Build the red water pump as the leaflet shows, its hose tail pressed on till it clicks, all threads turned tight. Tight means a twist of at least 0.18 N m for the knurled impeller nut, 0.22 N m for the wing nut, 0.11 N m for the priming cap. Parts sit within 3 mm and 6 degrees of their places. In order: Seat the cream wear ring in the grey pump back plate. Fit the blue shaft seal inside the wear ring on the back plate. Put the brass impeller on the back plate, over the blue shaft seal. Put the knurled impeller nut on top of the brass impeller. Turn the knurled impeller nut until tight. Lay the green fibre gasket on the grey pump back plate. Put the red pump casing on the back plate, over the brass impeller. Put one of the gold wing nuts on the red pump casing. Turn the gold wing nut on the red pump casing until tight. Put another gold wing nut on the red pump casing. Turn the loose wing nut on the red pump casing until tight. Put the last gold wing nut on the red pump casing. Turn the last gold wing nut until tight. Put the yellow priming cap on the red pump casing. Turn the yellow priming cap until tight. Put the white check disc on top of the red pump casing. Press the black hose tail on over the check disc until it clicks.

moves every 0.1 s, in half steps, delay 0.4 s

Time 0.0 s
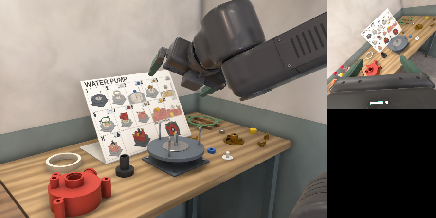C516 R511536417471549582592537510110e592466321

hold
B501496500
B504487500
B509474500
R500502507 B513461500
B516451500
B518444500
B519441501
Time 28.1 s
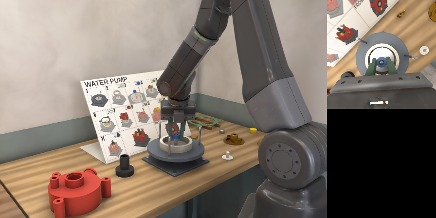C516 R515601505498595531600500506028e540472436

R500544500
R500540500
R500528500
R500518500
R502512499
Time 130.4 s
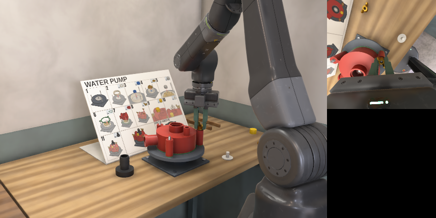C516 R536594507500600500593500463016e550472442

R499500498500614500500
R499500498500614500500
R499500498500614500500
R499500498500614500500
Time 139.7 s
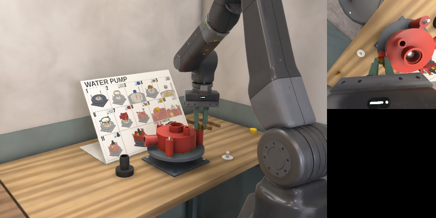C516 R536595507500600500400500508016e550472442

R500498500500552500500
R500498500500526500500
hold
hold
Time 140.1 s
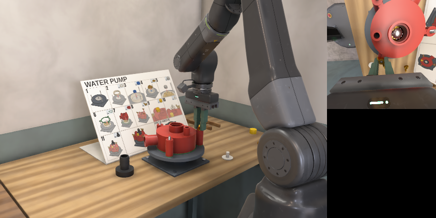C516 R536595507500600500438500578016e550472443

R500498500501506502531
hold
hold
hold
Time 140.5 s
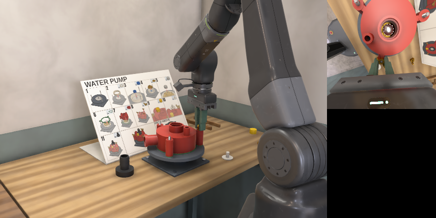C516 R536595507500600500456500590016e550472443

hold
hold
R500496497
R500478497
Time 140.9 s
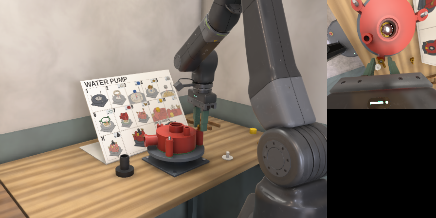C516 R536595508500600500458500591046e550472443

R504462499503494498500
R528462515515464494500
R552474529530432491500
R565492537540416484500
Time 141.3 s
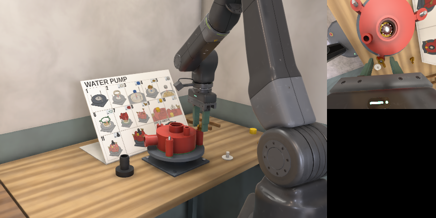C516 R536594508500600500458500591047e550472442

R567508539543412474500
R563516536535410466500
R560518533522410455500
R560522529506412449500
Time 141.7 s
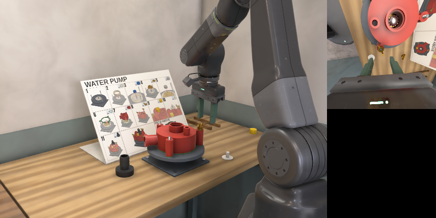C516 R543588512502599515431490571047e554468437

R559524524491412445500
R559524524482414444500
R558522523478414445500
R559522522473414448500
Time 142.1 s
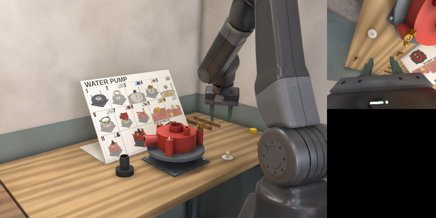C516 R557591520509592539401505512047e558468437

R559522522470414450500
R559524522466414453500
R558524523465414454500
R561524523462414456500
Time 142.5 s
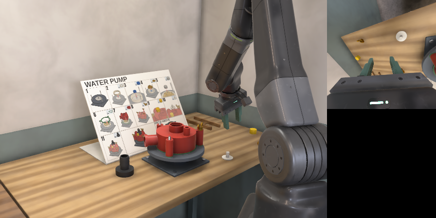C516 R569597525522591536424539448047e559472446

R565526525458414458500
R566526527462418461500
R563524526468424466500
R548518520477442475500
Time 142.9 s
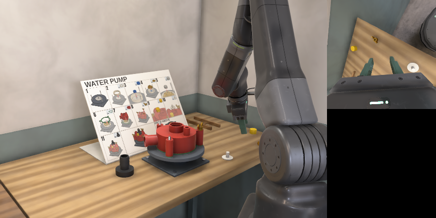C516 R582602531532590530486536408047e561477456

R534512513487464482500
R516504506496482491500
hold
hold
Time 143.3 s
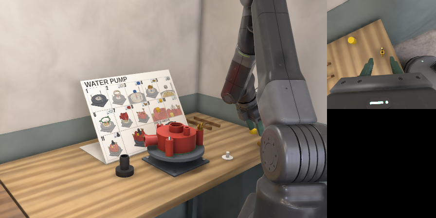C516 R596608536540588527546506411047e566483465

hold
R514524510
R527546518
R524554513
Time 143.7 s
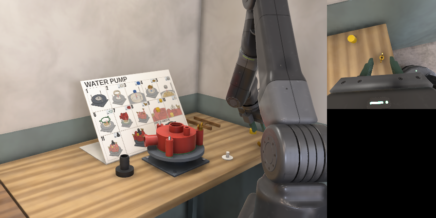C516 R599609538542586528556500417047e568485468

R507546503
R499532496
R500518497
hold
R499500498
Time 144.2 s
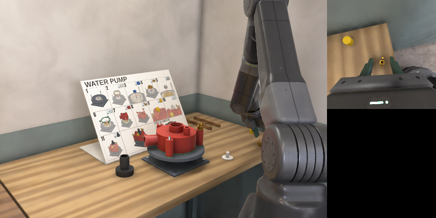C516 R603617541542586528556500417047e571490474

hold
hold
R502498499500500500460
R502498499500500500460
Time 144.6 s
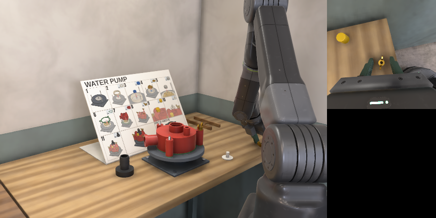C516 R603622540542586528556500417047e572494477

R499498498500500500460
hold
hold
R500500497500500500469
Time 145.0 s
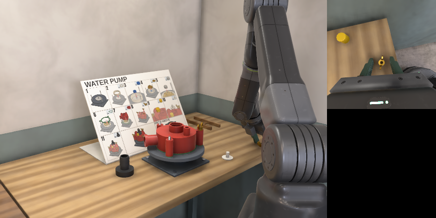C516 R603622540542586528556500417047e572493477

hold
hold
R500498497
R500486497
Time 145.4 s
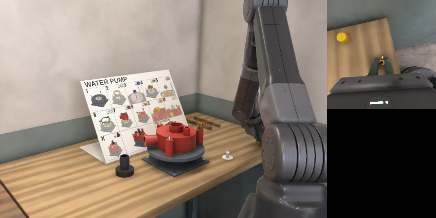C516 R602622540542586528556500417016e572493477

R493470497500498500500
R463450492500488500500
R429438487500478500500
R401438482500472500500
R387446479500468500500
R381454477500464500500
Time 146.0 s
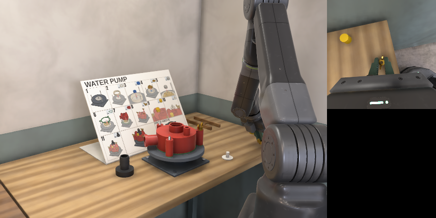C516 R601618540541587529557500418016e571492475

R381458477500462500500
R378460476500460503500
R378460476500460503500
R378460476500460500500
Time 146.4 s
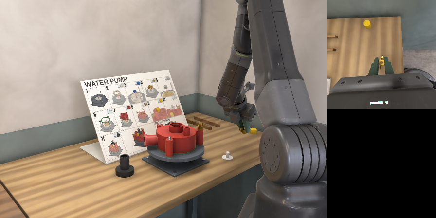C516 R580606536534586537574500433016e562482463

R379460475500458500500
R379460475500460500500
R378460474500460503500
R377464475498462501500
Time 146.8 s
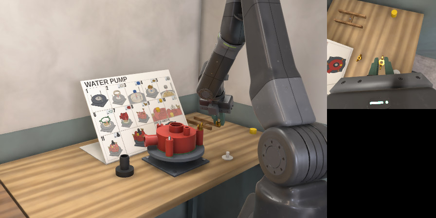C516 R554597532522586545590500457016e553475451

R378466474500464500500
R379474475501468502500
R389484475500474503500
R427508483498482501500
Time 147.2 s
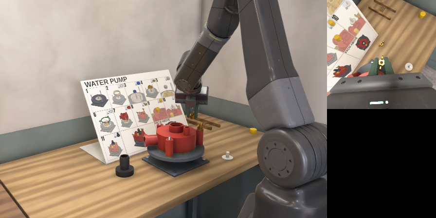C516 R527589527507587550599500486016e547472441

R467526492500490500500
R493522497
hold
hold
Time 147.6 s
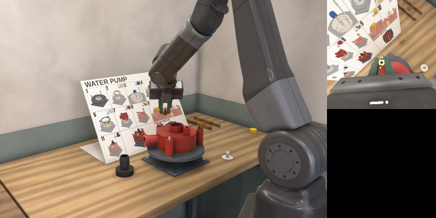C516 R503584522496587550600500507016e541471435

hold
hold
R503500498
hold
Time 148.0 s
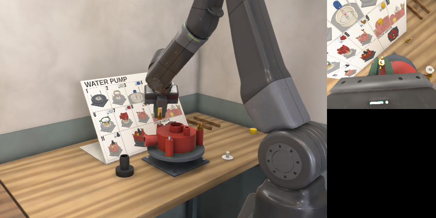C516 R501588521495587550600500510016e538473437

R503498498
hold
R502498499
hold
R502502499
R502508499
R499514498
R499516498
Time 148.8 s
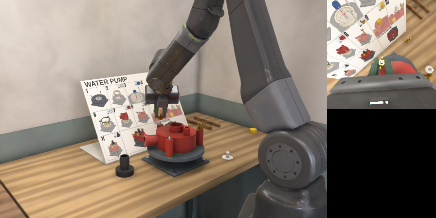C516 R501588521495587550600500510016e538473437

R500516497
R502512499
R502506499501512502500
R503502498501534502500
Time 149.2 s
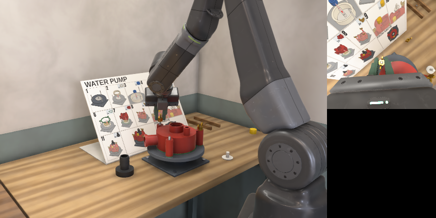C516 R501591521495587550600500510016e537474438

R504502499500558500500
R506502498498574501500
R505502497498582501500
R505502497500584500500
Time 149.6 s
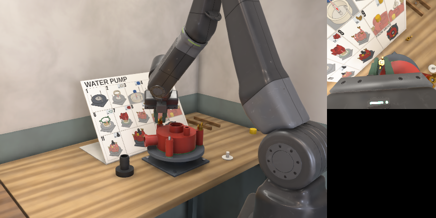C516 R501593521498586550600500503016e535475439

R505502497501584502500
R505502497501584502500
R504502495503584500500
R504502495502584499500
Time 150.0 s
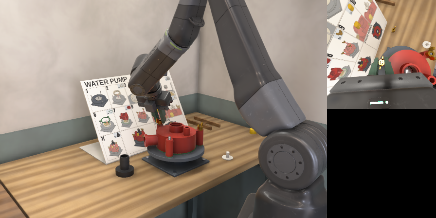C516 R502593521525587543587500451016e528479441

R504502495500584500500
R501502494501584502500
R501500494503574500500
R500500497503554500500
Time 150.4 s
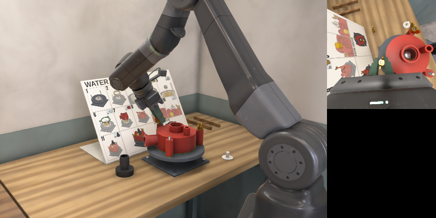C516 R503593520546586521543500410015e520486447

R500500497502534499500
hold
hold
R500500500501500502500
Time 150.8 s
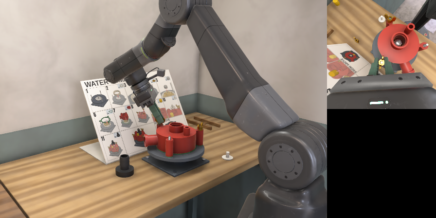C516 R503593519550586494488500401015e517494456

hold
hold
R500500500501500502531
hold
hold
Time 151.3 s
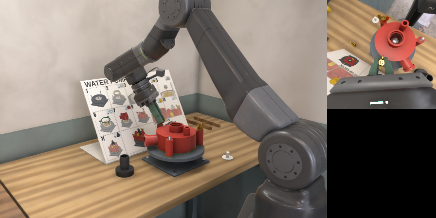C516 R503593519549586489478500402015e517497458

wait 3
R500498497496486508500
R498496497486462525500
R498492497481440538500
R499492498481426543500
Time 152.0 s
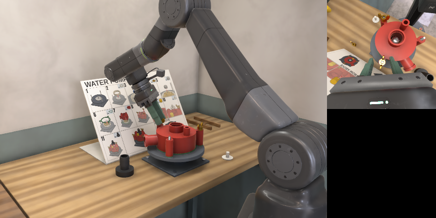C516 R503593520549586489478500402046e517497458

R499498498483418542500
R497502500486412539500
R496506498492410537500
R496506498498410536500
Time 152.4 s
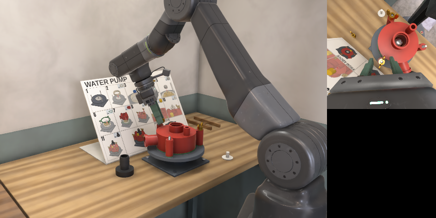C516 R502593520537593492504490401046e521491456

R499504498500408527500
R502500499499406513500
R500500497500408503500
R499500498501414502500
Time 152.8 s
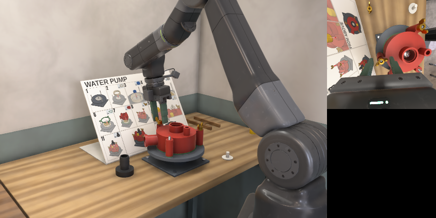C516 R502593520512599497565490424046e530484452

R500498497501438502500
R502498496500470500500
hold
hold
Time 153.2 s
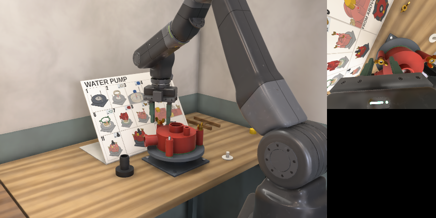C516 R501594520500600499598500482046e533482451

hold
hold
hold
hold
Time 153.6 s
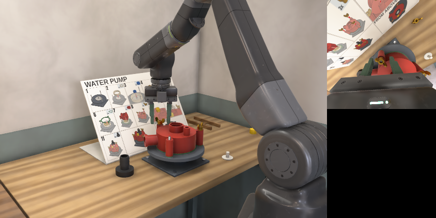C516 R501594520500600500599500511046e533482451

hold
R500498497500500500460
R500498497500500500460
R499498498502500499460
R500498497502500499464
R500498497
hold
R500498497501526502500
R500498497501570502500
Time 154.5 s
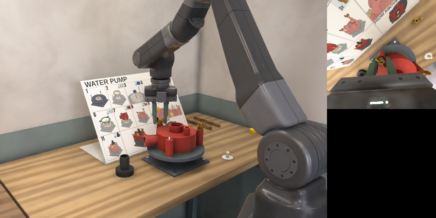C516 R501594520501600500599500511017e533482451

R500498497500604500500
R500498497500614500500
R500498497500616500500
R500498497500616500500
